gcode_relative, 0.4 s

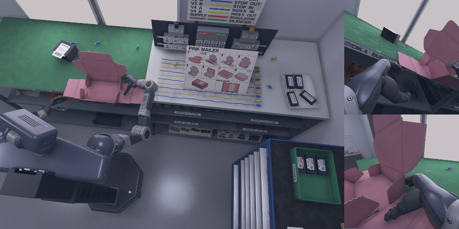R 575 -136 869, -23 71 -67, 83 50 24, 96, tips 29 -12 122, 21 106 124, 4 107 125, -12 107 121, -28 105 102. L 421 237 830, 32 -88 -35, -95 -30 -13, 65, tips 15 -7 124, 21 -86 125, 4 -86 125, -13 -87 122, -27 -89 109. Base. Camera -122 -560 2140, 38 5 -92, 11 -99 -1

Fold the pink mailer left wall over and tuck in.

T1 G91 G1 X0.0 Y0.0 Z0.0 A0.0 B0.0 C0.0 S88.9
T2 G91 G1 X12.5 Y-5.6 Z26.5 A0.2 B-0.2 C0.2 S65.7
T2 M100 (index) 0.0 -1.0 0.0
T2 M100 (middle) 0.0 -1.1 0.0
T2 M100 (ring) 0.0 -1.1 0.0
